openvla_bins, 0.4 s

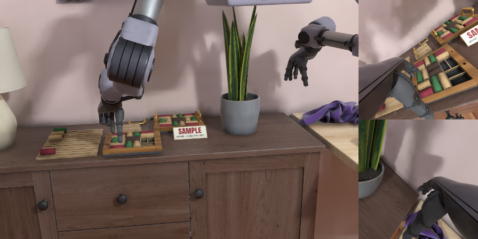R 444 -148 1508, 2 96 29, -28 -27 92, 96, tips 15 -12 123, 26 105 124, 5 106 125, -16 106 122, -40 102 103. L -205 47 1330, 3 95 30, 27 28 -92, 96, tips 15 11 123, 26 -105 125, 5 -99 126, -11 -40 66, -27 -37 59. Base. Camera 499, -3 -96 -29

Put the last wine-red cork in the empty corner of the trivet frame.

128 128 128 128 128 128 255 128 128 128 128 128 128 128 128 128 128 128 128 128 128 128 122 127 128 128 128 128 255 128 125 129 128 131 129 128 130 128 128 128 128 128 128 128 128 128 128
